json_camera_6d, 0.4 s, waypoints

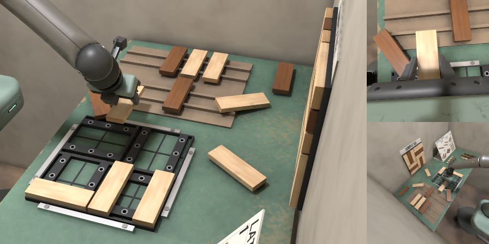R -146 -61 1149, 17 28 94, 96 18 -23, 45. Camera 765, -1 -77 -64
{"arm": {"position": [-0.146, -0.061, 1.149], "rotation": [0.233, -0.943, 0.239, 0.957, 0.178, -0.229], "gripper": 0.045}}

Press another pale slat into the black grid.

{"arm": {"position": [-0.160, -0.003, 1.095], "rotation": [0.234, -0.942, 0.240, 0.957, 0.180, -0.228], "gripper": 0.035}}
